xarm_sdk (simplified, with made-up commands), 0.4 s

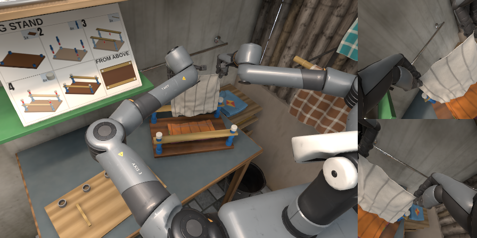R 710 -130 1154, 18 0 -98, 98 1 18, 0, tips 14 42 124, 24 51 125, 6 51 125, -13 48 120. L 723 60 1151, 18 -3 -98, -97 16 -18, 0, tips 16 -39 124, 24 -50 125, 6 -48 125, -13 -48 121. Base. Camera -51 303 1730, 66 -23 -71, -27 -96 7
right.set_servo_cartesian([710.0, -130.2, 1154.1, 169.5, 0.0, 90.6])
right.set_gripper_position(0)
right.move_thumb(14.4, 42.4, 123.6)
right.move_index(23.8, 50.6, 125.0)
right.move_middle(5.6, 51.3, 125.2)
right.move_ring(-12.6, 47.6, 120.5)
left.set_servo_cartesian([723.0, 59.8, 1151.5, -169.5, -0.1, -99.5])
left.set_gripper_position(0)
left.move_thumb(16.3, -38.8, 124.3)
left.move_index(23.7, -49.9, 124.7)
left.move_middle(5.6, -48.1, 125.0)
left.move_ring(-12.6, -47.9, 121.1)
base.move(0.0, 0.0, 0.0)

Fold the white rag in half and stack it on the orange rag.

right.set_servo_cartesian([725.4, -133.1, 1136.8, 171.7, 0.0, 90.1])
right.move_thumb(21.6, 74.3, 107.9)
right.move_index(21.8, 30.7, 116.0)
right.move_middle(5.6, 41.5, 119.4)
right.move_ring(-12.1, 47.5, 120.5)
left.set_servo_cartesian([739.2, 60.8, 1134.7, -171.9, -0.1, -98.5])
left.move_thumb(20.7, -71.8, 108.6)
left.move_index(21.8, -30.8, 116.0)
left.move_middle(5.6, -38.3, 119.5)
left.move_ring(-13.1, -48.0, 121.1)
